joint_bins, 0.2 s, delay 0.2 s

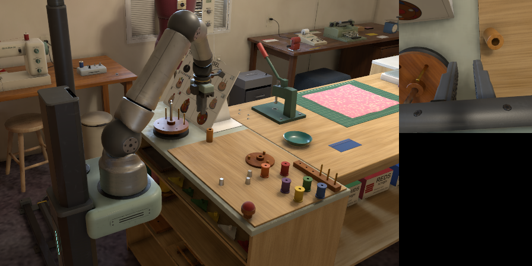R joints -7 34 34 97 -23 55 49, 493 283 133, 0 0 -100, 0 -100 0, 20. Torso joints 565. Base. Camera -342 -1039 786, 48 76 -44, 85 -52 3

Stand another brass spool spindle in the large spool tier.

145 127 125 129 130 127 108 46 128 128 128 128
